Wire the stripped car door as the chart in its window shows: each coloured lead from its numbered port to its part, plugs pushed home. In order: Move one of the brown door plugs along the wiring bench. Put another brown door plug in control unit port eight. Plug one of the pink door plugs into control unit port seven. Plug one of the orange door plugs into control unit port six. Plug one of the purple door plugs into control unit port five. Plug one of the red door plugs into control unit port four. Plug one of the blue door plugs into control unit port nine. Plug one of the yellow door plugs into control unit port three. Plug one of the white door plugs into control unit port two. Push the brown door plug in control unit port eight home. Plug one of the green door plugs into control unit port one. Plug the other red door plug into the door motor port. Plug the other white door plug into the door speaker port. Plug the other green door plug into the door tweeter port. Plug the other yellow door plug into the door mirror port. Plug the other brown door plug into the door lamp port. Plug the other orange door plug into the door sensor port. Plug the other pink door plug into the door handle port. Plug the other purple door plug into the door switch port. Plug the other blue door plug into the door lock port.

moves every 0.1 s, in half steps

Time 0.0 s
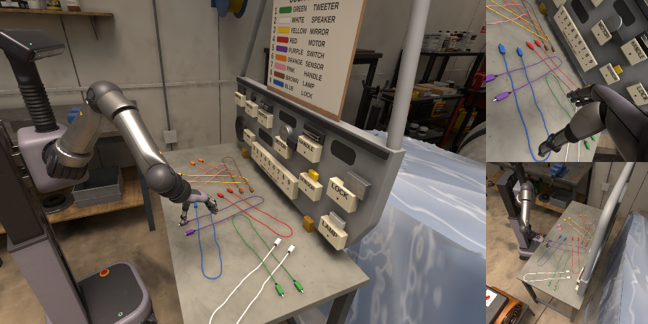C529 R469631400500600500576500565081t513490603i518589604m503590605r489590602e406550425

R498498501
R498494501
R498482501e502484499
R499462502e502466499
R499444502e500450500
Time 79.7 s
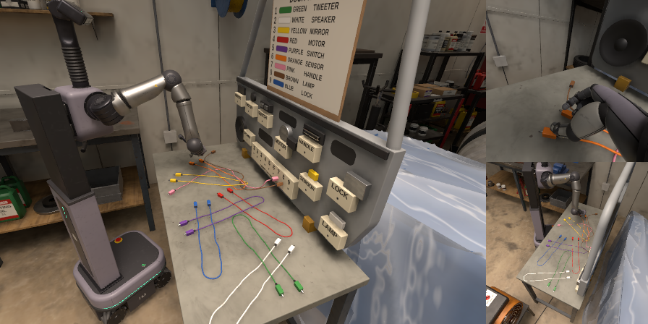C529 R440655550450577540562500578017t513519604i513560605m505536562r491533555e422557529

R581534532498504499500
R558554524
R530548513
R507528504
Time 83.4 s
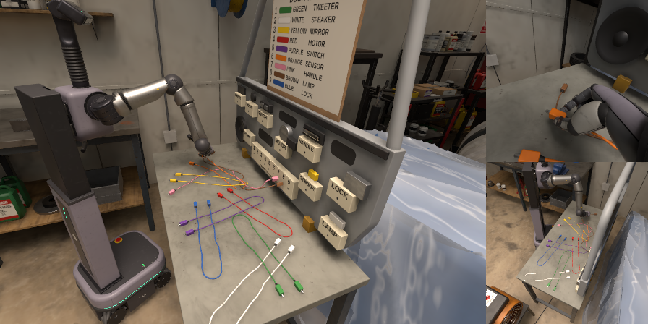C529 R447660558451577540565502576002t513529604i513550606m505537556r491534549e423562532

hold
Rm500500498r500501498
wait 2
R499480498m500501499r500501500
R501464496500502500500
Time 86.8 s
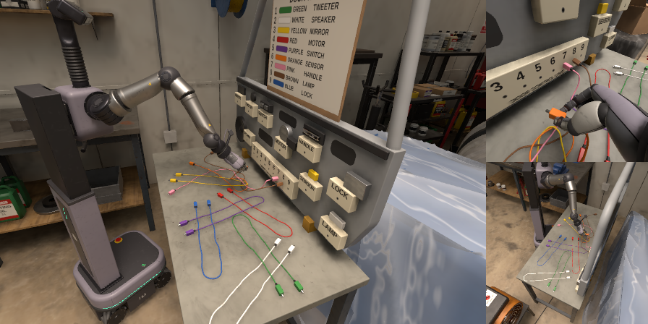C529 R505643494536575555565522428002t513529604i513550606m505538553r491536547e427551507

R549492444503546503500
R552492447505544503500
R555496457502538501500
R561500472502532501500
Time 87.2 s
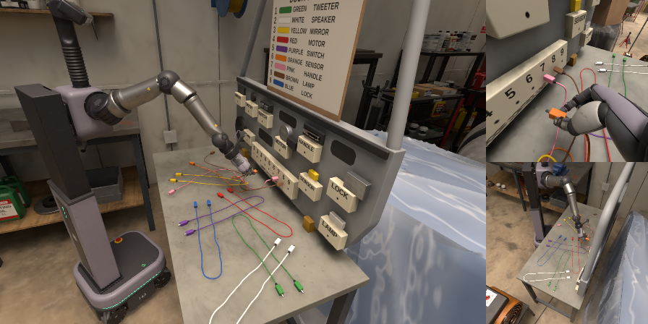C529 R515642485547575546545525414002t513529604i513550606m505538553r491536547e429554498

R562506492502522499500
R562510506
R549510514500506500500
R536506511
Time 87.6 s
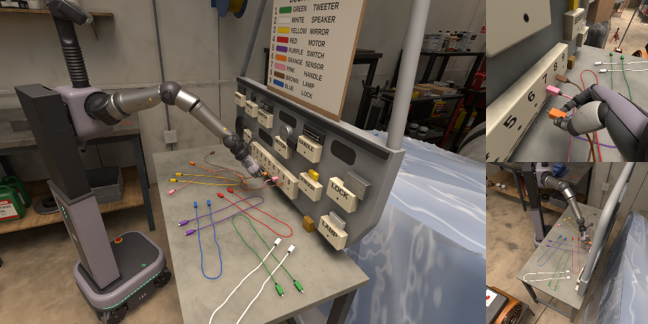C529 R525644484551575542536526410002t513529604i513550606m505538553r491536547e432563492

R519502508
hold
hold
R498498501499500498500
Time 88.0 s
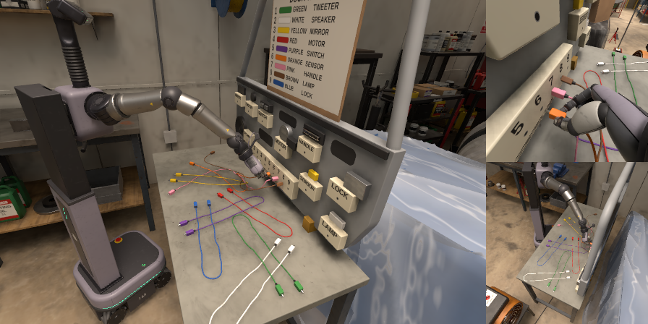C529 R528644485551575542535526410002t513529604i513550606m505538553r491536547e433566491

hold
hold
hold
R501496504
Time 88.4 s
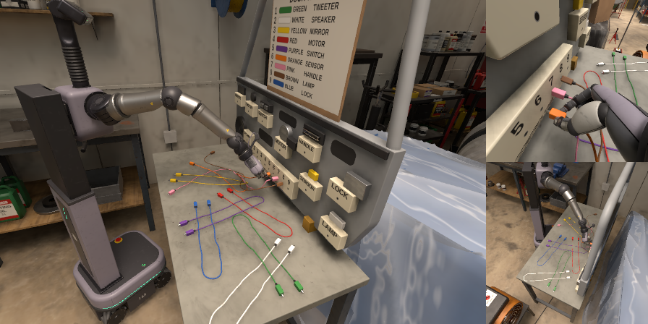C529 R528644485552575541535525410002t513529604i513550606m505538553r491536547e433566492

R503496505500502500500
R506498507
R505498505
R507498504
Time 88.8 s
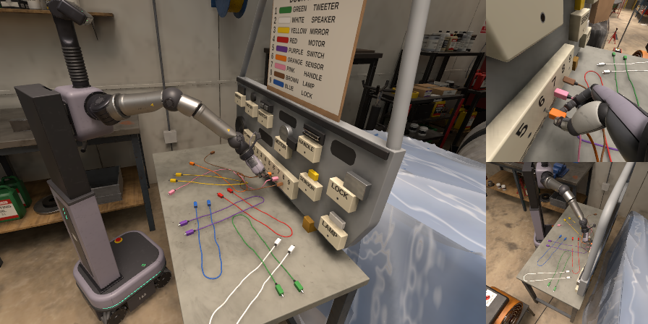C529 R529644486552575541535525410002t513529604i513550606m505538553r491536547e433567492

R507498504
R507498504
R505496505
hold
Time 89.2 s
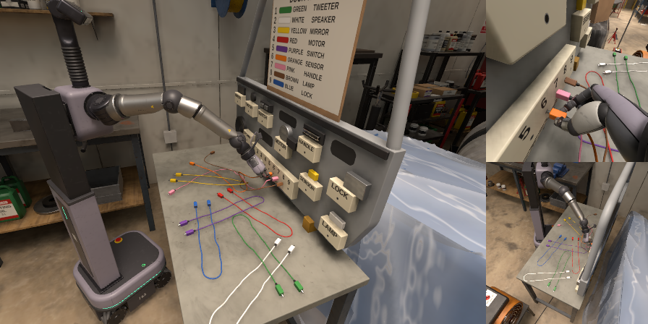C529 R530644486552575541535525410002t512529604i513550606m505538553r491536547e433569491

hold
hold
hold
R502498506
R504500509t504517494i504481492
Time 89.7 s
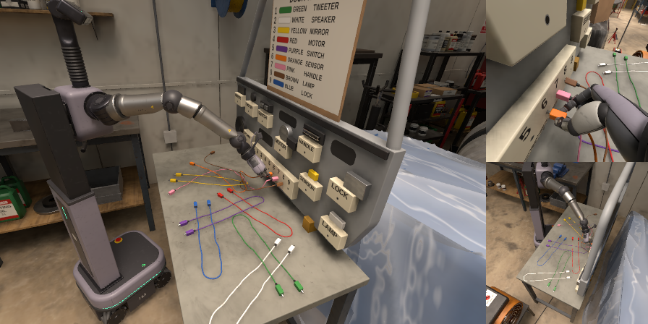C529 R531644486552575541534525410002t511529604i513550606m505538553r491536547e433569491

R508500514t504516494i503482492
R511500518t504515495i503482493
R516498521i503483494
R518498522t504516494i503481493
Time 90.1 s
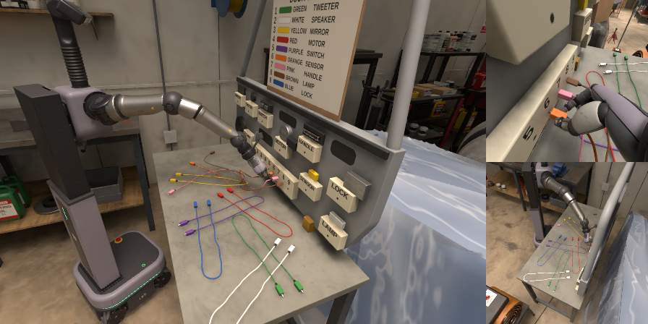C529 R531644487552575541534525409002t511530604i513550606m505538553r491536547e434571492

R519498524
R511500518t503515495i503481493
Rt502513496i503482493
R506498515
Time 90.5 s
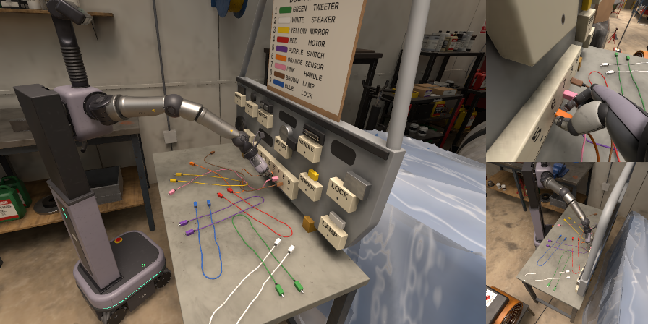C529 R533644488552575540534525409002t512530604i513551606m505538553r491536547e434574492

Rt503511496i503483493
Ri503483494
hold
R507498513t504516494i504477490
R511496511t504517494i505475489
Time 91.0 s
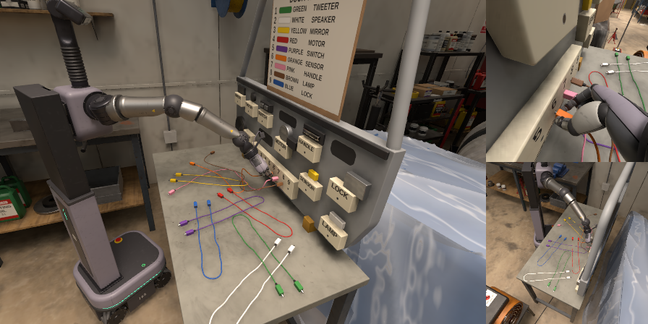C529 R533645488552575540534525409001t512531604i513552606m505538553r491536547e434574493

hold
R512494513t504518493
Rt506519492
Rt506518493
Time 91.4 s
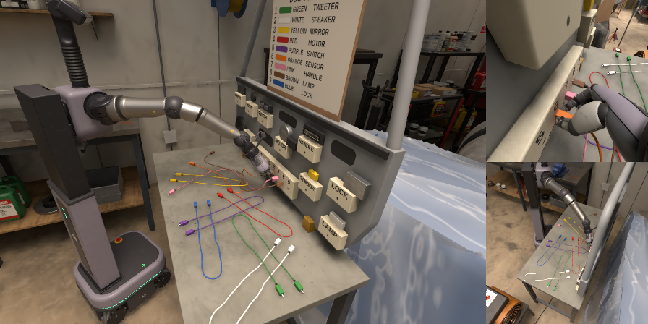C529 R534644489552575540534525409001t511531604i513551606m505538553r491536547e434575492

hold
hold
R500498508t503509497i502487496
R497496503t500501500i500500501
R494490500t500499500i500501500
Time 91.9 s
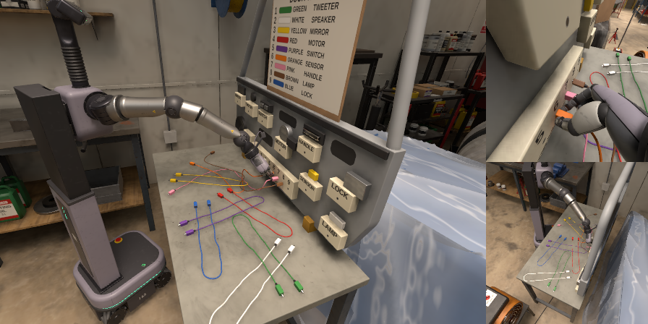C529 R534644489552575541534525410003t511530604i512553607m505538553r491536547e434575492

R488482495t500497500i500502499e495474483
R474466486t501496500i500502499
R457454478t501492500i500506499m500500502r500499502
R441446472t501492500i500506499m500500503r500498505
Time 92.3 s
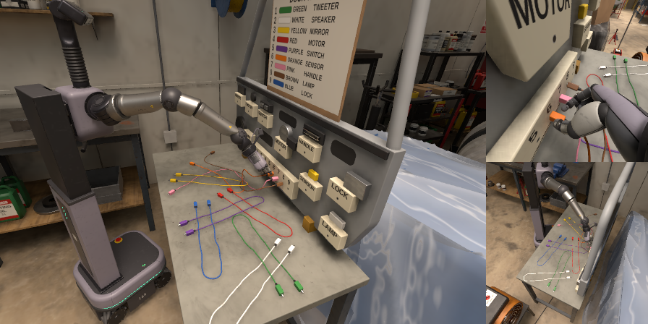C529 R530639487552575541535525410011t512524604i513558606m505538554r491536548e433567490

R432450470t501493500i500504499m500499503r500498506
R441462472i500501500m500499506r500499505
R455474479m500499506
R474486488m500500505r500500502
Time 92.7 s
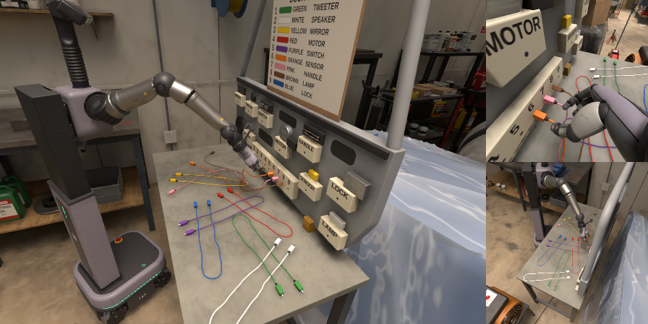C529 R521633482552575541535525410017t512519604i513561605m505536560r491534554e428553490

Ri500499500m500500502
Rm500500501
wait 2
Rt500499500i500501500
Rt500493501i499508501
Rt500483502i499519501
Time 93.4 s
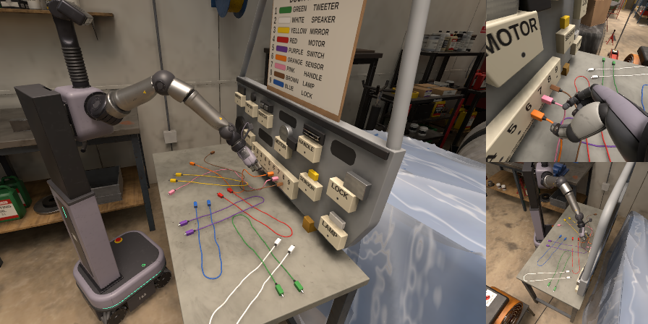C529 R521633482552575541535525410020t512517604i512562606m505536562r491534555e427552490

Rt500475500i500524499
Rt501478498i501520497
hold
hold
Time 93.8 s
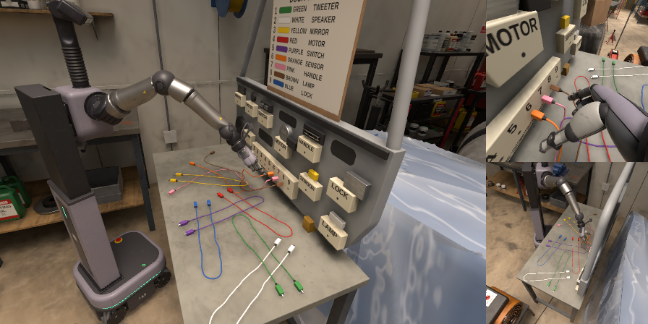C529 R521633482552575541535525410058t513492604i513588604m505536562r491534555e427552490

hold
hold
B499498500
B495491500
R498498499 B490482500
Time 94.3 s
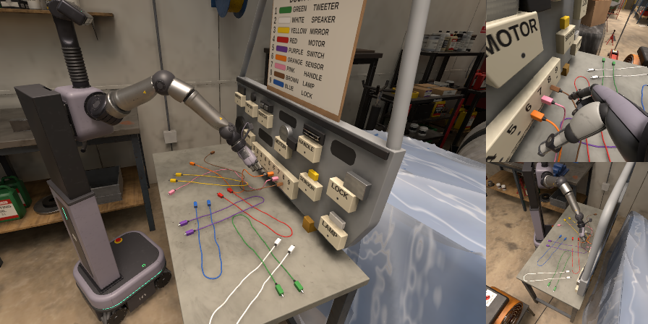C529 R521632481552575541535525410060t513490603i513589604m505536562r491534555e428552489

B485472500
B480463500
B475455500
B472449500
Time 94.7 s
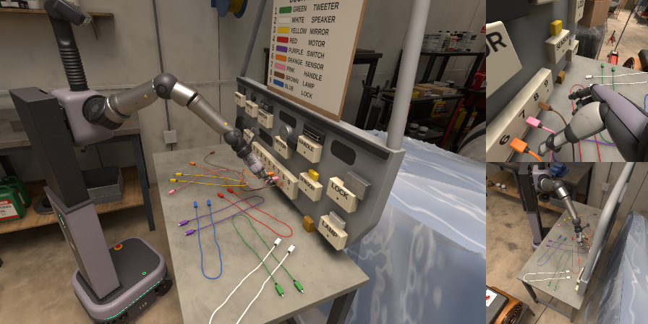C529 R528633466552575541535525410060t513490603i513589604m505536562r491534555e434552473

B469444500
B467441500
B466439500
B466438500
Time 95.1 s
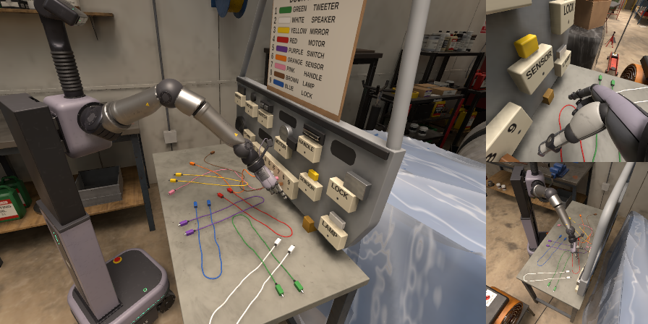C529 R538633440552575541535525410060t513490603i513589604m505536562r491534555e445552448

B467439500
B469442500
B471447500
B474453500
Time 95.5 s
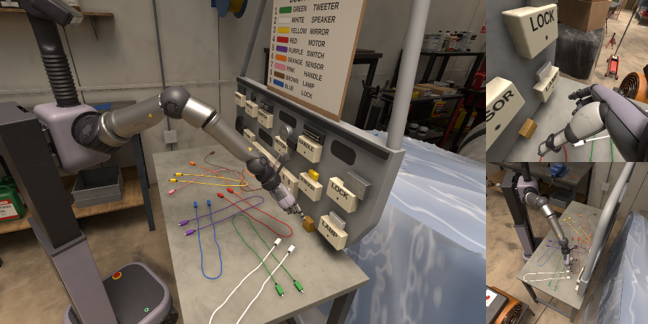C529 R549633414552575541535526410060t513490603i513589604m505536562r491534555e456551423

B478460500
B483468500
B488478500
B493488500
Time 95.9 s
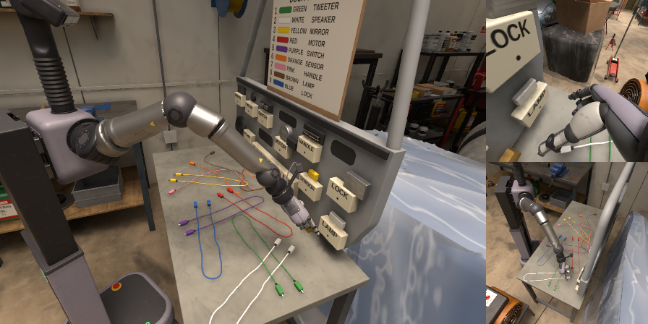C529 R555633399552575541535526410060t513490603i513589604m505536562r491534555e462551408

hold
hold
hold
hold
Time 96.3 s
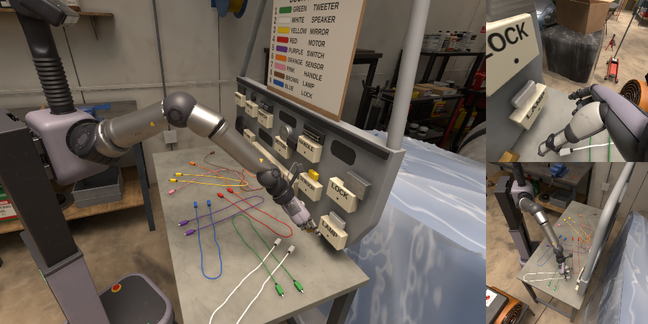C529 R555632399552575541535525410060t513490603i513589604m505536562r491534555e462551407

hold
hold
hold
hold
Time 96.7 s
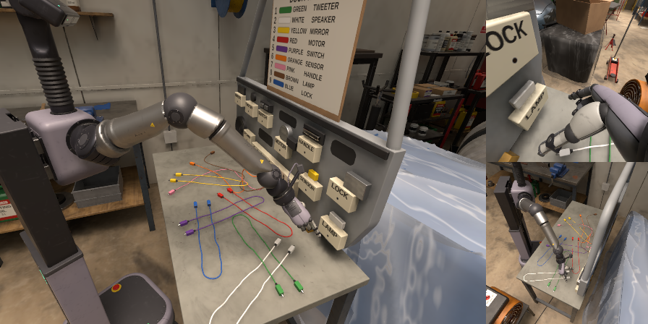C529 R555633399552575541535525410060t513490603i513589604m505536562r491534555e462551407

R486500504497498505500t500507501i500493501
R473504507494496510500t500510498i500489497
R449506511488492518500t500512493i500488493
R430508518483488523500t500512488i500488487
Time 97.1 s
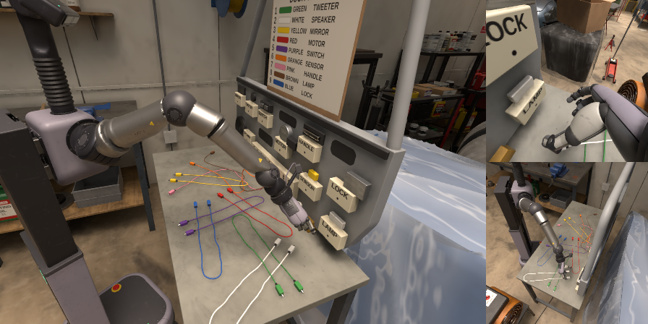C529 R552634399548578540535524410044t513500602i513577601m505536562r491534555e461550407

R417512522481488530500t500511489i500489490
R411514523480486532500t500512493i501490494
R411514522480486532500t500511497i501490499e479468506
R409516522480486532500t501508499i501495500e480470509
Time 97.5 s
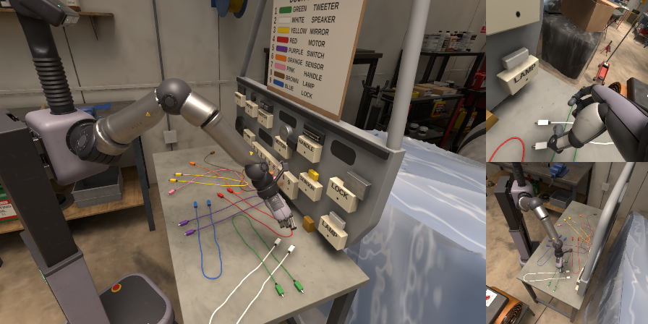C529 R537636403531589533538521410022t513515591i514563592m505536562r491534555e458543410

R409516524478488533500t501503499i501496500e483474513
R410516526478488533500i500498500
R410516526476488533500
R409516524476488535500t500501500
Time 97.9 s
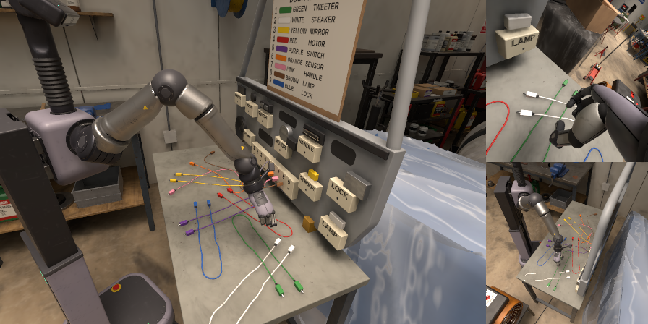C529 R522639406511597523541516410017t514518590i514559592m505536562r491534555e455539414

R405518525476488535500i501497499
R399518527475488538500i500500499
R398520527472488536500i500501500e493494535
R398520527472488536500
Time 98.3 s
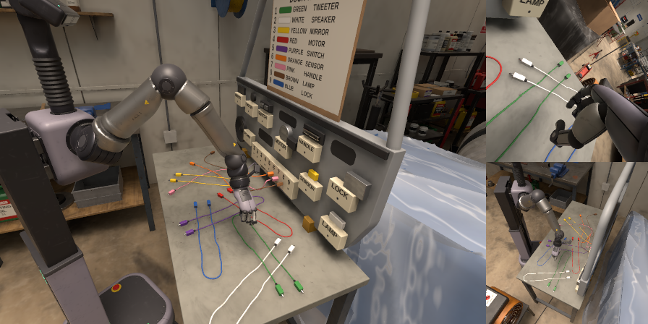C529 R505643410490599508545512411015t514520590i514558591m505536562r491534555e453537420

R401520526474490534500
R403520526474492534500
R406518527476492533500
R408520526476492533500e504516540
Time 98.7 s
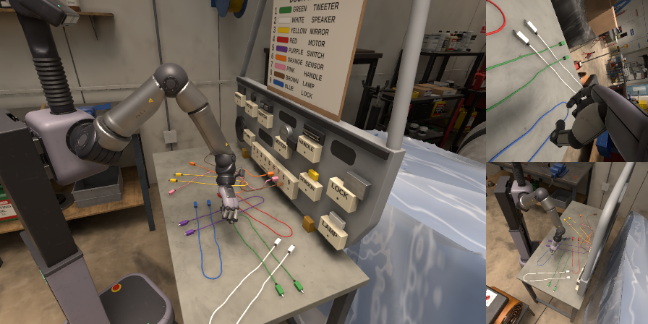C529 R488646414471595492548508412016t514520590i514559592m505536562r491534555e452537428

R407520525476492533500e504520540
R407520525473492532500e507526542
R407520525473492532500
R407522525473494530500
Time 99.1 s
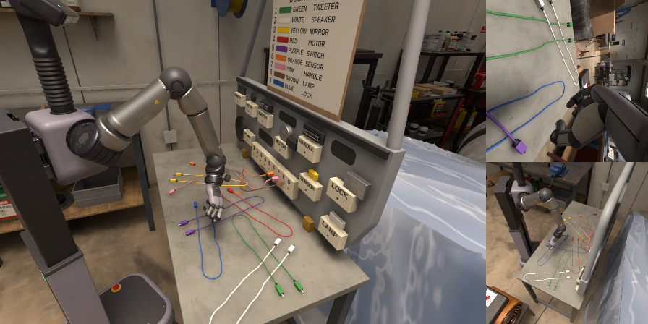C529 R472650418454586477551504414016t514520590i514559592m505536562r491534555e453541435

R413530523475494529500
R423540520478496526500
R444552515484498519500e519564540
R463560510490498511500e520566530
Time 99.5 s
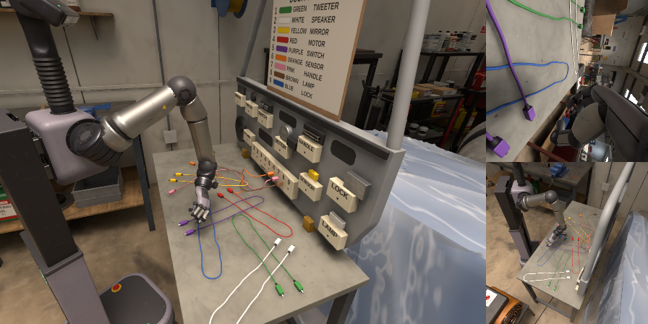C529 R459655421443574465553500415016t514520590i514559592m505536562r491534555e454549444

R483556505e518558520
R492544500499500502500
R496526501
hold
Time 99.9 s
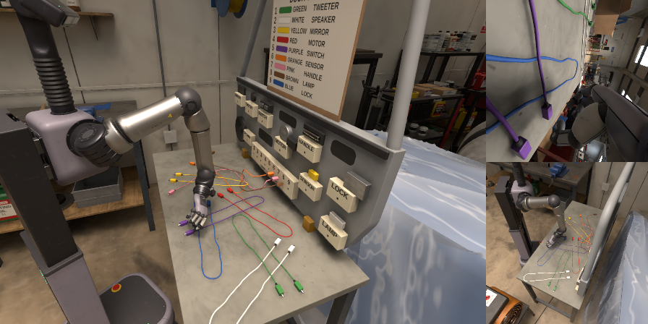C529 R457664421441572463553500415016t514520590i514559592m505536562r491534555e457558447

hold
hold
hold
R496512499502500499500
R495526497501498498500
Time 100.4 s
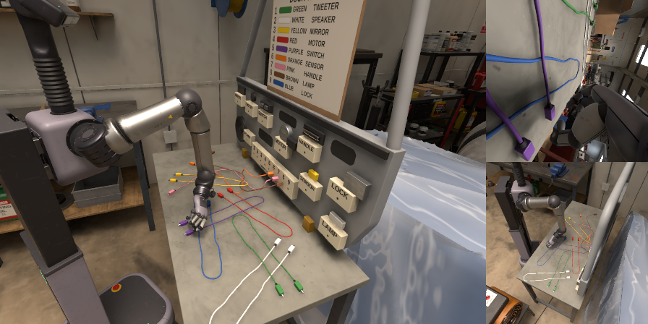C529 R457665421441572463553500415016t514520590i514559592m505536562r491534555e457558447

R493534496
R495532497501498498500
R496524499
R498516501
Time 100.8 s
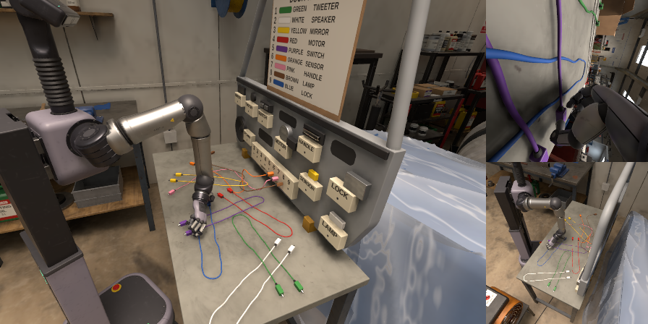C529 R456670421442573463554500416016t514520590i514559592m505536562r491534555e458563449

R498508499
hold
hold
R498500501
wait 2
Rt500505500i500495500
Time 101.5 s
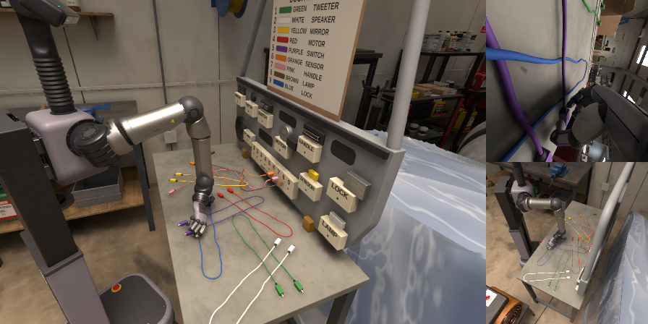C529 R456671421442573463554500416016t514520590i514559592m505536562r491534555e458564450

hold
Ri501495500
Ri501495500
Ri501495500
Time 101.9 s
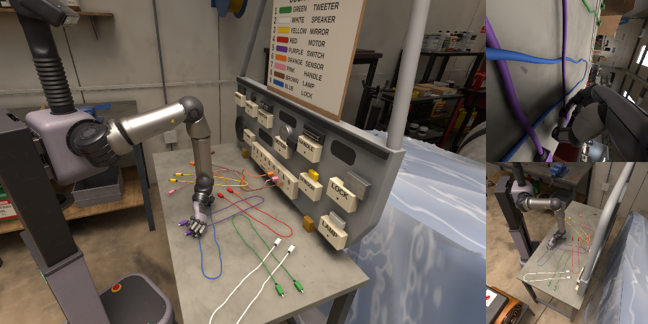C529 R456671421442573463554500416008t514524591i515553592m505536562r491534555e458564450

Rt500502500i500495500
Rt500503500i500495500
Rt501500500i500499500
Rt501507496i502492495m500500499r500500499
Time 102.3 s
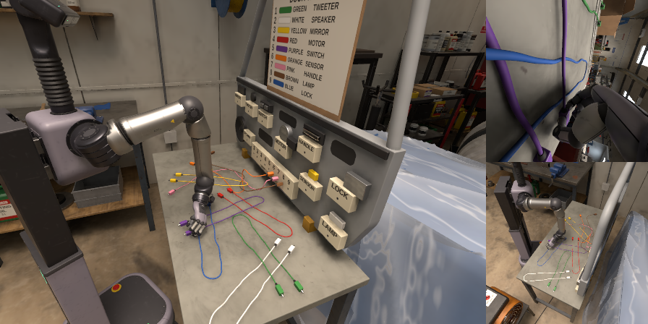C529 R456671421442573463554500416005t514525591i515549592m505536562r491534555e458564450

Rt502516491i503485489m500500498r500500497
Rt503522487i505481485m500500497
Ri504481485m500500497
R498494501t503523486i504479484m500500497r500500498
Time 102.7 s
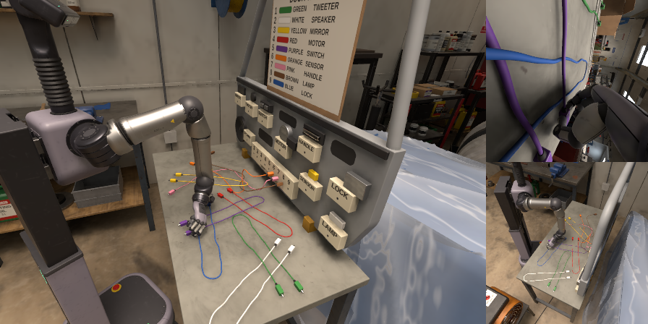C529 R456671421442573463554500416004t515526590i515549591m505536559r491534552e458564450

R498484501m500500497r500500498
R496470501r500500498
R496454501m500500497r500500498e494458485
R498450499
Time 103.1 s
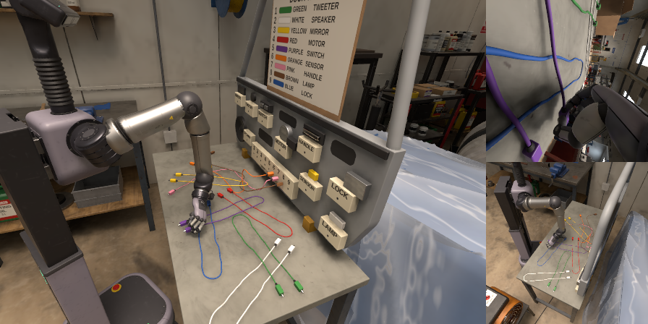C529 R456666421442573463554500416003t515527591i516549592m505536555r491534550e457560449

R498454499m500500498r500501498
R498468499
R498482501
Rm500501499r500501499
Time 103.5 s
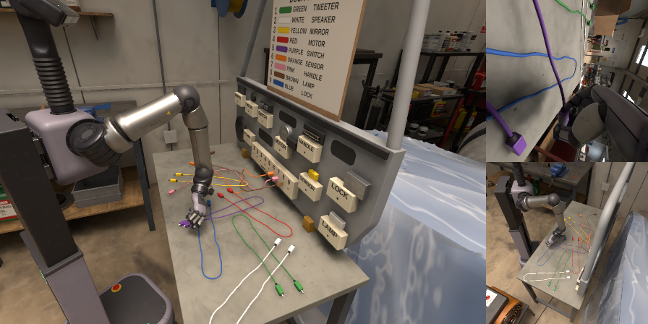C529 R456661421442573463554500416003t515527591i516549592m505536554r491535548e456555447

hold
hold
hold
R498480501
R498460501
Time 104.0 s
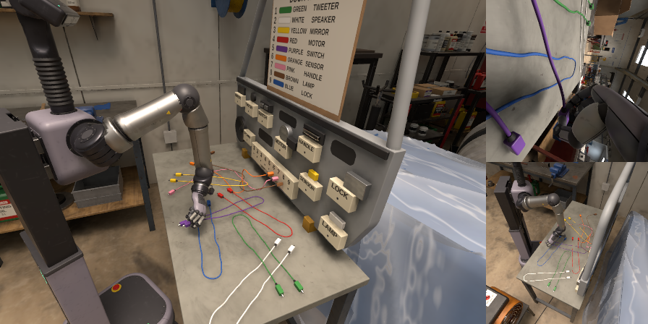C529 R456660421442573463554500416004t515527591i516549592m505537553r491536547e456554447

R498444501
R498442501e483450475
R498458501
R498476501
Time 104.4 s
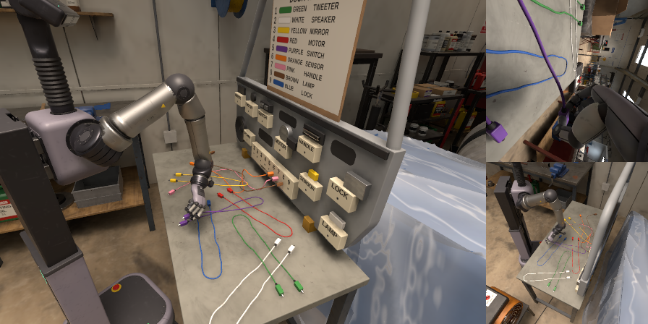C529 R456652421442573463554500416004t515527591i516549592m505537553r491536547e453546443

hold
hold
hold
hold
hold
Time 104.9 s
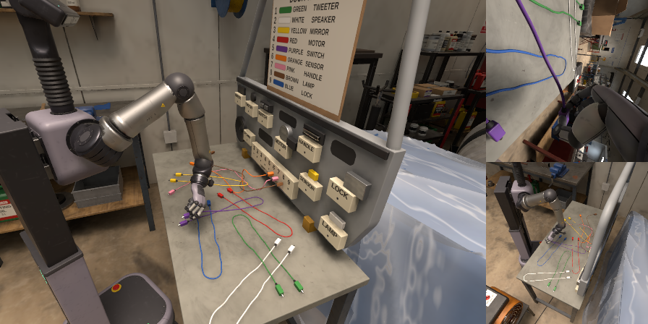C529 R456651421442573463554500416004t515527591i516549592m505537553r491536547e453546443

R498500501
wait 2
R498500501 B502497500
B506489500
B512476500
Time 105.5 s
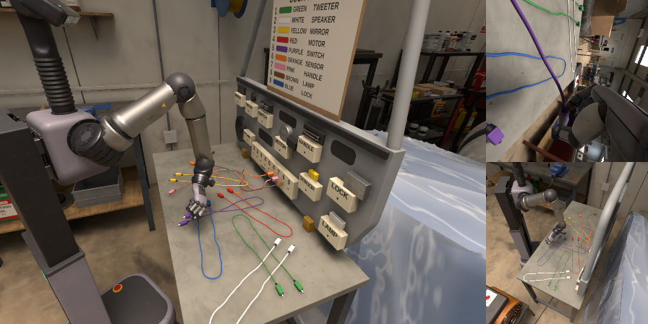C529 R458651420443573463554500416004t515527591i516549592m505537553r491536547e455546443

B519464500
B524454500
B528447499
R502500501 B529444499
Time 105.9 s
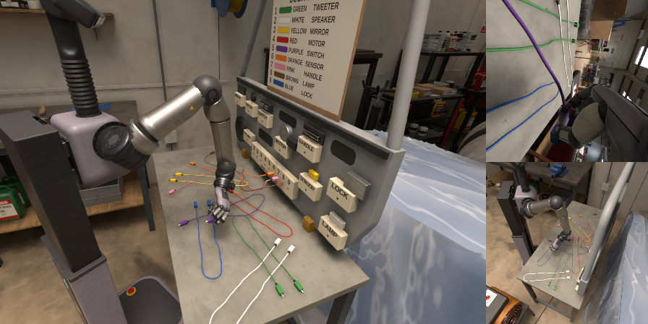C529 R481651416442573463554500416004t515527591i516549592m505537553r491536547e474546439

B529444500
B527447500
B525453500
B520463500
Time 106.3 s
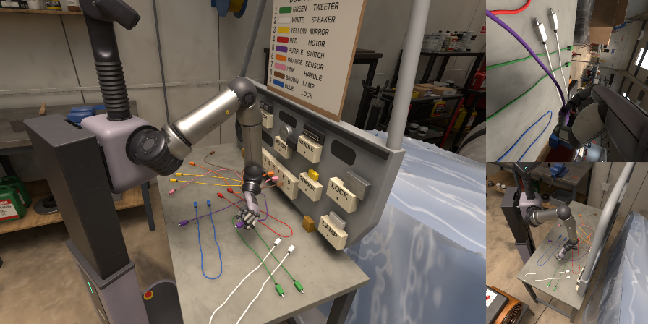C529 R505652411442573463554500416004t515527591i516549592m505537553r491536547e499546434

B514474500
B506487500
hold
hold
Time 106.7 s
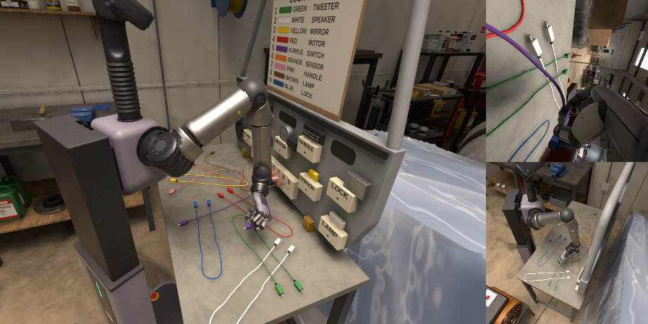C529 R510651410442573463554500416004t515527591i516549592m505537553r491536547e506546433

hold
hold
hold
hold
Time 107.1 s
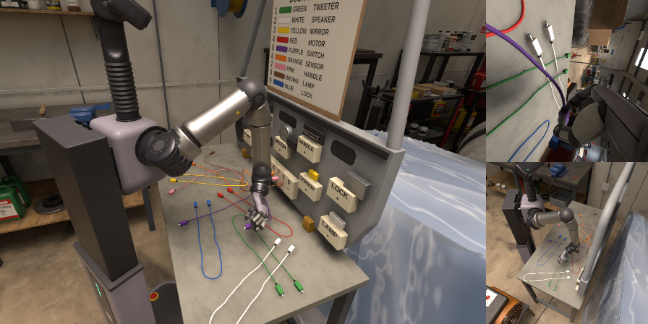C529 R510652410442573463554500416004t515527591i516549592m505537553r491536547e506546432

hold
R498494507500494500500
R499490513502488501500
R500480523502478501500
